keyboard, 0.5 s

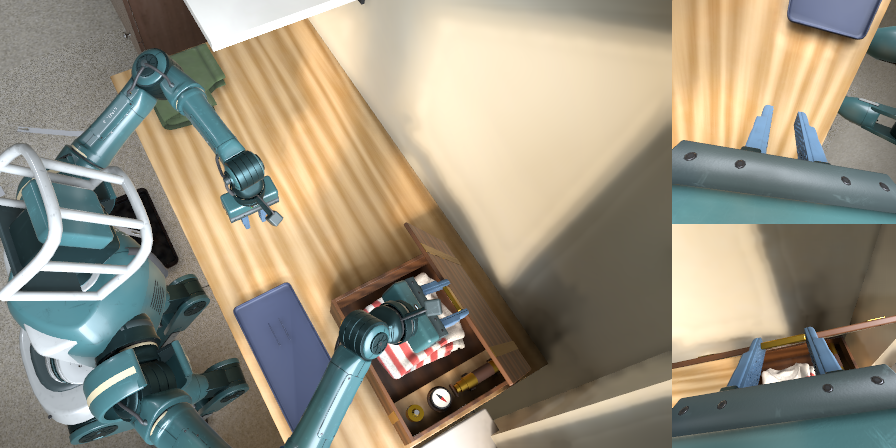R 251 926 309, 79 44 42, 47 0 -88, 50. L -124 1120 553, 1 100 0, -88 1 -48, 28. Base. Camera 1284, 5 90 44, 100 -5 0

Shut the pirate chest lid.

R> a32 f25 s16 k2 j4 x3
